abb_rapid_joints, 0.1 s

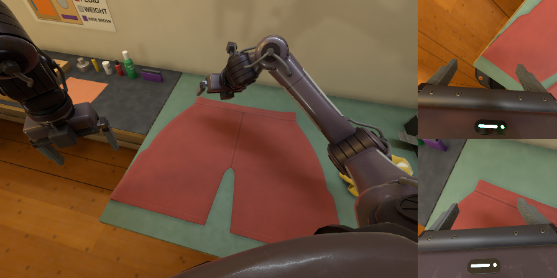R joints 42 40 -26 95 -74 -47 110, 641 -239 115, 63 8 -77, -9 -98 -17, 110. L joints 125 33 -117 105 -76 26 158, 472 145 177, 0 0 -100, -1 -100 0, 110. Torso joints 665. Base. Head -20 52. Camera 126 -27 569, 57 -21 -79, -34 -94 0
T_ROB_R: MoveAbsJ [42.4,39.7,-25.6,94.9,-73.9,-47.5,110.3], vmax, fine, tool0;
T_ROB_R: g_MoveTo 110.0;
T_ROB_L: MoveAbsJ [125.0,32.7,-117.3,104.9,-75.7,26.1,157.8], vmax, fine, tool0;
T_ROB_L: g_MoveTo 110.0;
Set_torso [665.0];
Set_base [0.0,0.0,0.0];
Set_head [-20.1,52.0];

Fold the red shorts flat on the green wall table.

T_ROB_R: MoveAbsJ [48.3,35.0,-27.6,86.5,-78.2,-49.9,113.5], vmax, fine, tool0;
T_ROB_R: g_MoveTo 96.5;
T_ROB_L: MoveAbsJ [125.6,32.2,-119.4,106.3,-73.0,25.7,155.6], vmax, fine, tool0;
T_ROB_L: g_MoveTo 96.0;
Set_base [0.1,0.0,0.0];
